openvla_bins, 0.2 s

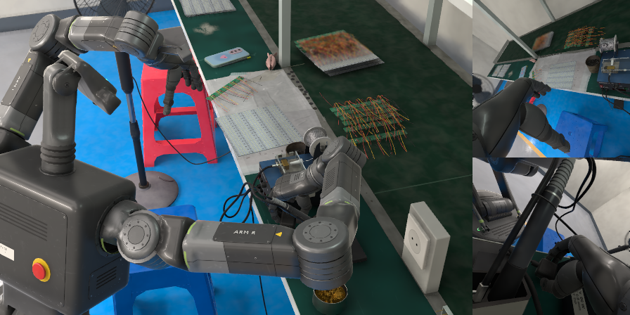R 120 138 1426, 0 74 68, -97 -15 17, 32, tips 15 22 124, 23 69 126, 6 69 125, -10 40 66, -21 39 59. L -120 -135 1385, 4 80 59, -53 52 -67, 96, tips 15 12 123, 21 -106 124, 4 -106 125, -13 -107 122, -28 -104 102. Camera 999, -4 -80 -59

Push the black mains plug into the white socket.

128 128 128 128 128 128 39 130 145 119 127 119 124 127 119 123 128 128 127 128 128 127 128 128 128 128 128 128 255 128 128 128 128 128 128 128 128 128 128 128 128 128 128 128
